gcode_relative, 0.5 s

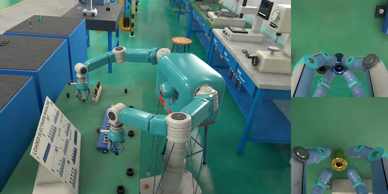R 570 -382 33, 0 1 -100, -89 -45 0, 38, tips 0 -26 123, 26 0 123, 0 25 123, -25 0 123. L 477 255 109, 1 -1 -100, 45 -90 1, 15, tips 0 14 122, 14 0 122, 0 -15 121, -14 0 122. Base. Camera 672 1128 936, -30 -81 -51, -95 31 7

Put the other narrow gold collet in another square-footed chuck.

T1 G91 G1 X-0.3 Y-0.1 Z0.4 A0.4 B-0.3 C0.5 S12.9
T1 M100 (thumb) 0.0 11.7 -0.8
T1 M100 (index) -12.6 0.0 -1.3
T1 M100 (middle) 0.0 -12.6 -1.3
T1 M100 (ring) 11.0 0.0 -0.8
T2 G91 G1 X0.2 Y0.5 Z-0.1 A0.0 B0.0 C0.0 S1.0
